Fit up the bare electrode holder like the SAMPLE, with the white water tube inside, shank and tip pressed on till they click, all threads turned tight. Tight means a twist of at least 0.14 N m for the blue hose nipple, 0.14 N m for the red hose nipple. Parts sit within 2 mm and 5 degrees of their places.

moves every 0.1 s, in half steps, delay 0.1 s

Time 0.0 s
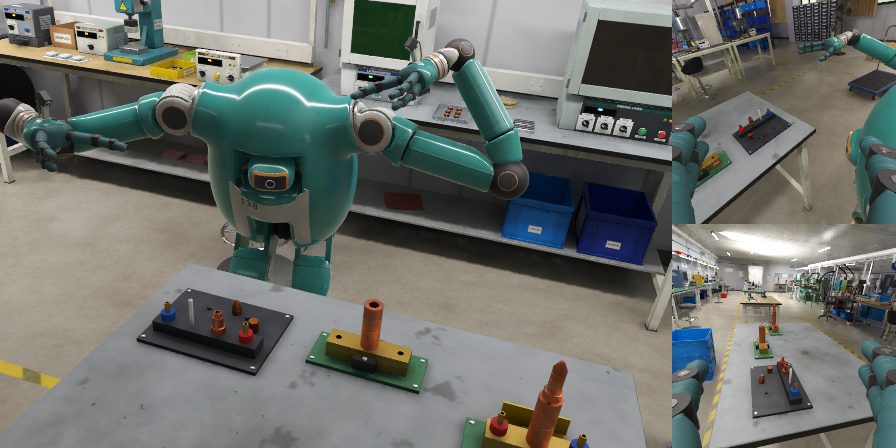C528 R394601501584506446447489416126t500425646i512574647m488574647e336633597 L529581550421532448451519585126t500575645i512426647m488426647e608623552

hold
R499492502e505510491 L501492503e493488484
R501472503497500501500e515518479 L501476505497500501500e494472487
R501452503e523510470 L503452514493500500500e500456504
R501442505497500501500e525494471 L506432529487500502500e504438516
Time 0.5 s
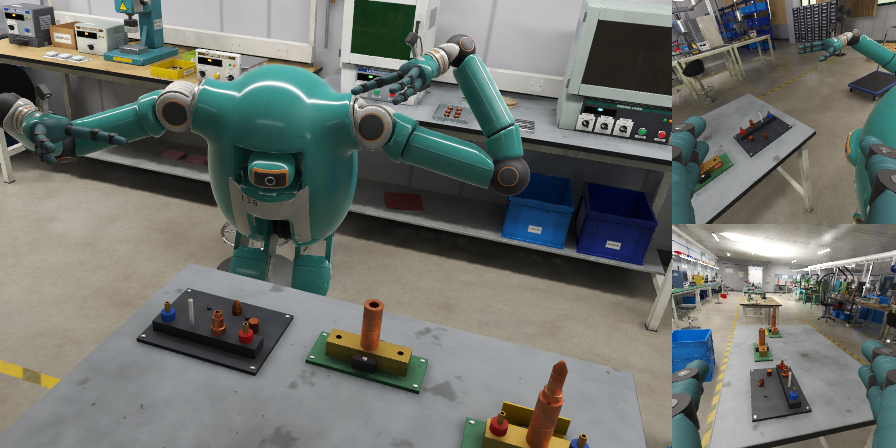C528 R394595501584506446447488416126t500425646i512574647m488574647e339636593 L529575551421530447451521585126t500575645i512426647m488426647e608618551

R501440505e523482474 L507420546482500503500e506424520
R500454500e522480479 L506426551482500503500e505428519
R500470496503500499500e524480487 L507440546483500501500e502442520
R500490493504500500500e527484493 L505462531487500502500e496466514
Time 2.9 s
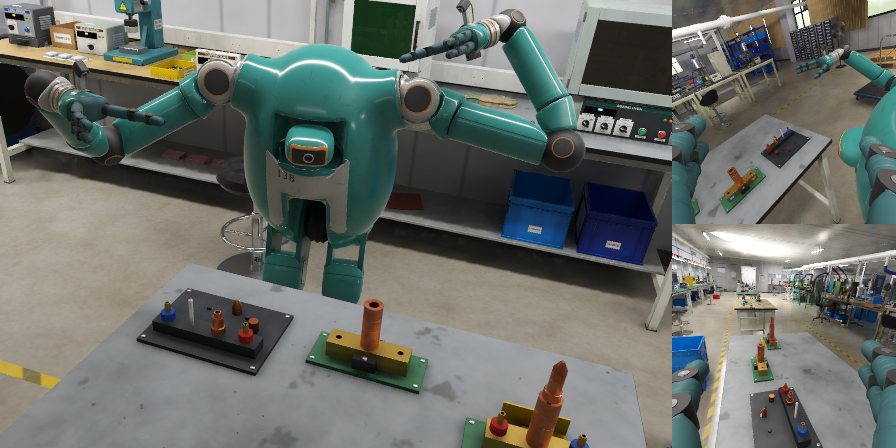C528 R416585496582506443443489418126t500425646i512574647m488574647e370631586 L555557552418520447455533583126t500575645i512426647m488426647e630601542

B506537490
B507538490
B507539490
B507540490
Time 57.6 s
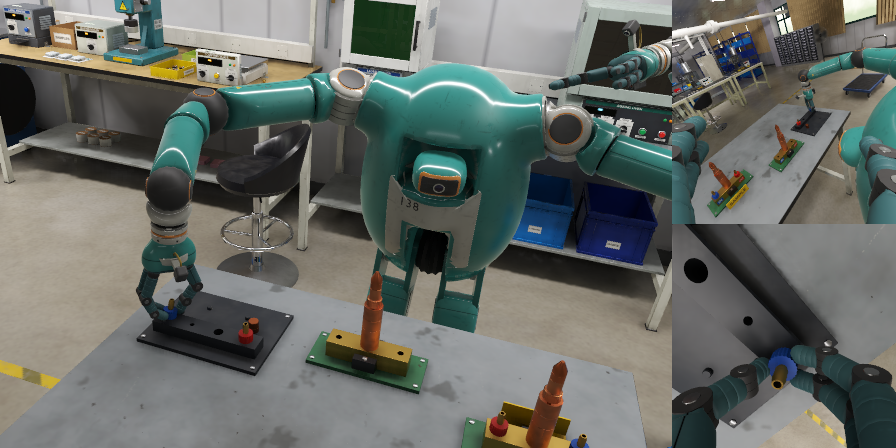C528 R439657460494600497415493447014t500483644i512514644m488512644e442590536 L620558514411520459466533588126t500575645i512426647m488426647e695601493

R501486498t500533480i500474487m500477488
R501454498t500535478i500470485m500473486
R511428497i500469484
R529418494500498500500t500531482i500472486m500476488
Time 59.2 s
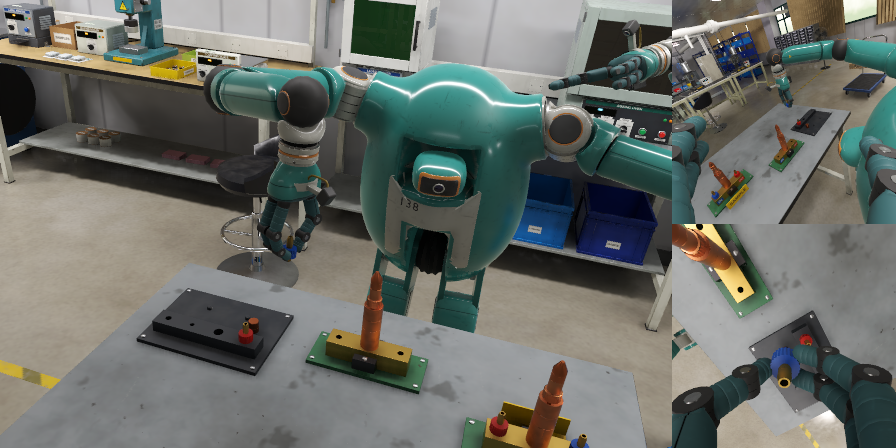C528 R495614450495600496430493429014t500483644i512515645m488513645e458573516 L620558513411520459466533588126t500575645i512426647m488426647e695601493

R603466481498488499500t500521491m500485493
R606476480498488499500t500520491i500482492
R609488480500488500500m500486494
R611496479500488500500t500519492
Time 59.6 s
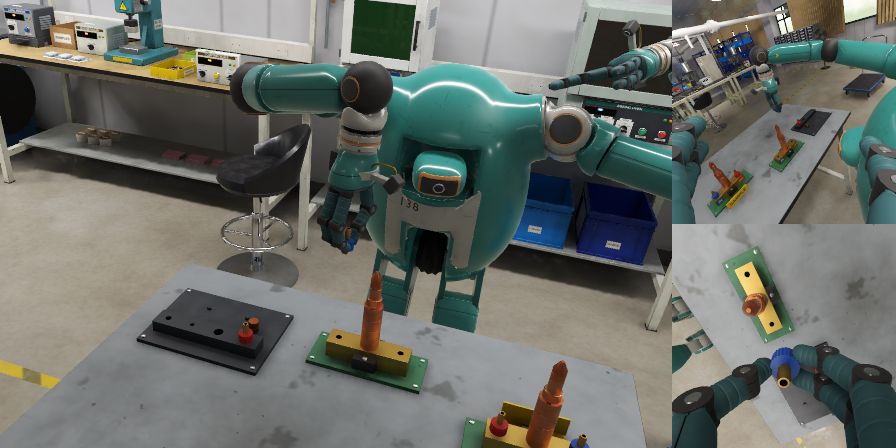C528 R517608446496600495437493423014t500483644i512515645m488513645e472568506 L620558513411520459466533588126t500575645i512426647m488426647e695601493

R609506480500488500500
R604518479500486500500
R580544484498490499500
R543578491498494499500
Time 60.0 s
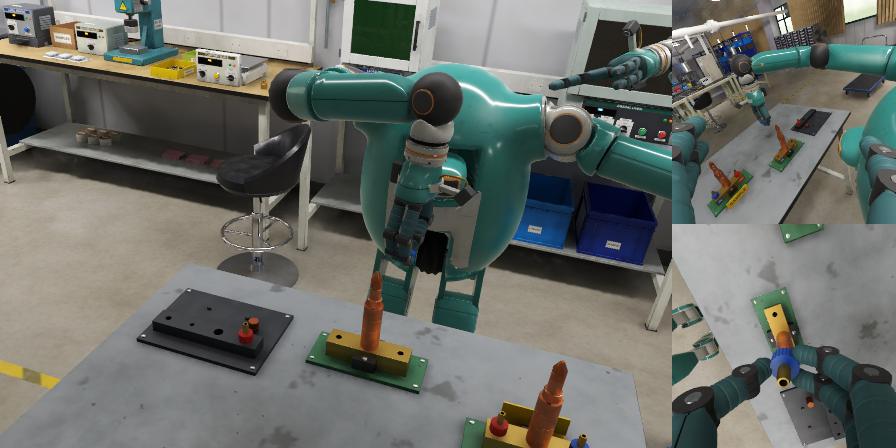C528 R540610442496600495445493417014t500483645i512515645m488513645e490568498 L620558513411520459466533588126t500575645i512426647m488426647e695601493

R510604499
R495612501t500518492i500483492m500487494
R493606503t500518493i500483493
R493598503
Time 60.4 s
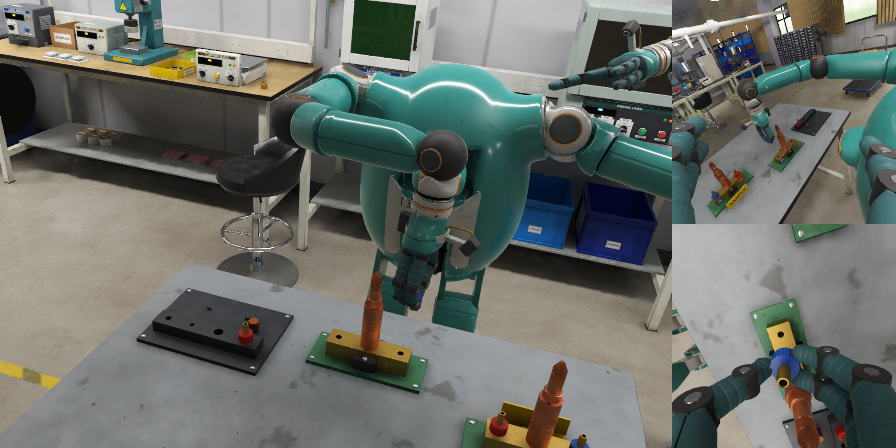C528 R543632441496600495446493416014t500483645i512515645m488513645e491578495 L620558513411520459466533588126t500575645i512426647m488426647e695601493

R493584503
R495566501
R496542502
R497520501
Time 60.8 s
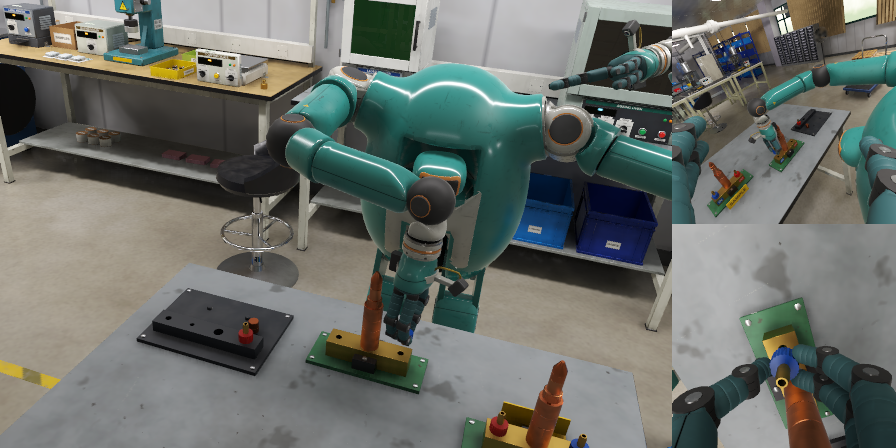C528 R542649442496600494446493416014t500482645i512515645m488513645e489588496 L620558513411520459466533588126t500575645i512426647m488426647e695601493

R500504500t500517493i500484493m500488495
hold
hold
R500500500505500499500
R498500499512500496500
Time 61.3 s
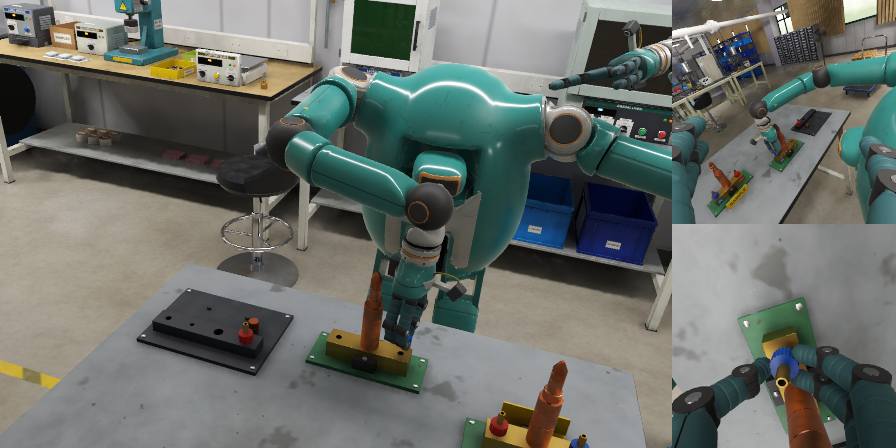C528 R542650442496600494446493416015t500482645i512515645m488513645e489589496 L620558513411520459466533588126t500575645i512426647m488426647e695601493

R499502497513500494500m500489495
R499502497513500494500
R498502499512500496500
R498500499511500497500
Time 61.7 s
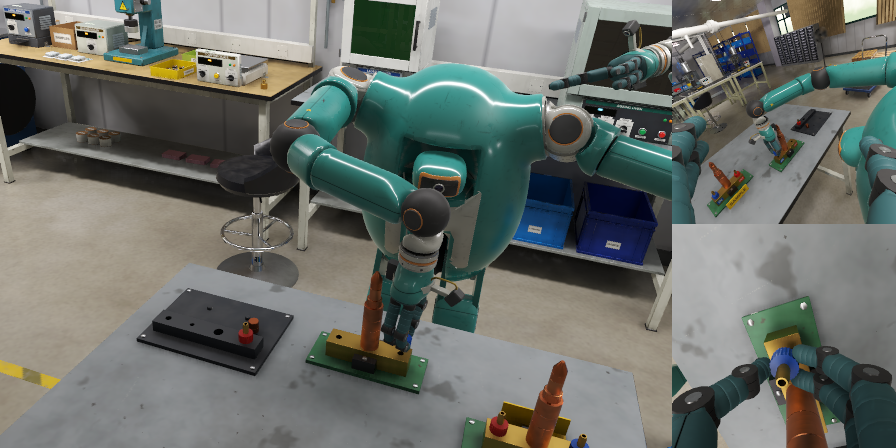C528 R541650442500600503446503416015t500482645i512515645m488513645e491590495 L620558513411520459466533588126t500575645i512426647m488426647e695601493

hold
R500500500501500498500
hold
hold
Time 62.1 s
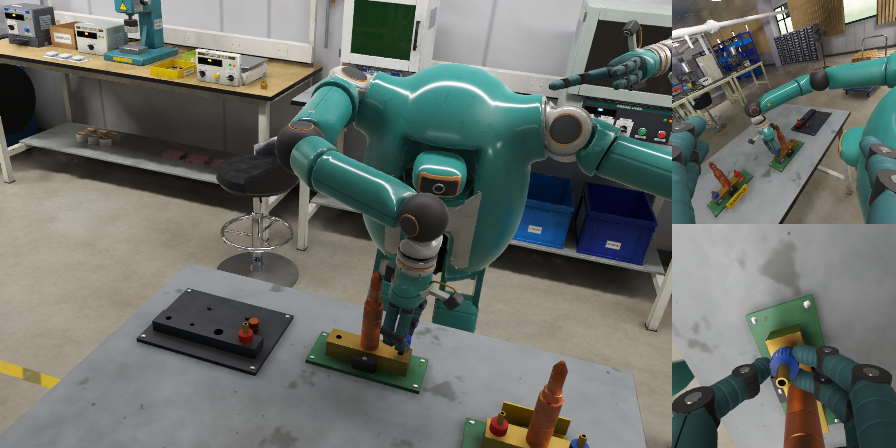C528 R541650442501600508446508416015t500482645i512515645m488513645e493591495 L620558513411520459466533588126t500575645i512426647m488426647e695601493

R498506499502500501500
R498512499
R500514500502500501500
R501512498
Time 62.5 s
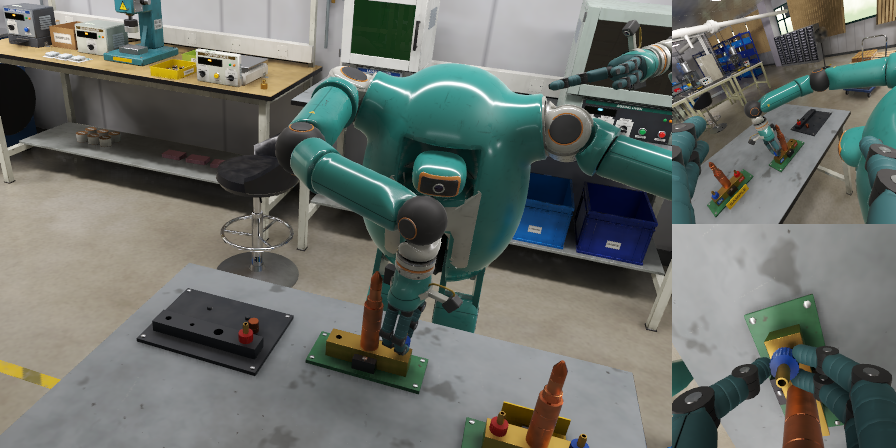C528 R541652442501600509446508416015t500482645i512515645m488513645e493592495 L620558513411520459466533588126t500575645i512426647m488426647e695601493

R501512498
R500512500t500516494
hold
Rt500519492i500482492m500486494
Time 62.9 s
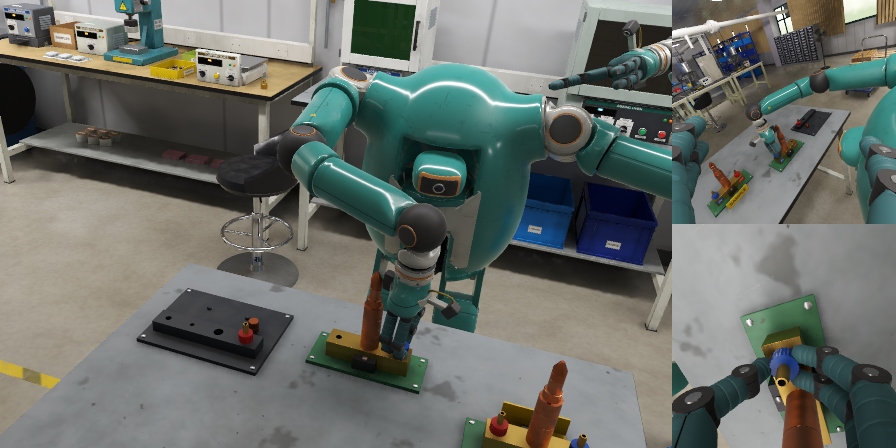C528 R541654442501600509446508416015t500482645i512514644m488513645e494593495 L620558513411520459466533588126t500575645i512426647m488426647e695601493

Rt500523490i500480491m500484493
Rt500525488i500478490m500482492
Rt500519492i500483493m500487494 Lt500496500i500504500m500504500
Rt500507498i500494498m500495498 Lt500488500i500512500m500512500
R503500499t500499500i500501500m500501500 Lt500488500i500512500m500512500
R503498499t500498500i500502500m500502500 Lt500490500i500511500m500511500
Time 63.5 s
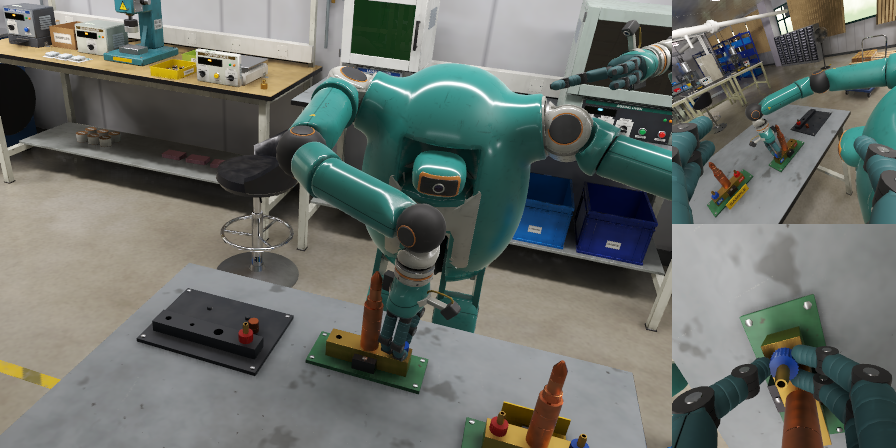C528 R541654442501600509446508416015t500481645i512515644m488513645e494593495 L620558513411520459466533588116t500567646i512434647m488434647e695601493

R503492499t500497500i500503500m500503500 Lt500493500i500511500m500511500
R503468499t500496500i500504500m500504500 Lt500494500i500511500m500511500
R503436499t500493500i500510501m500510501 Lt500494500i500511500m500511500
R503412499i500508501m500511501 Lt500494500i500511500m500511500
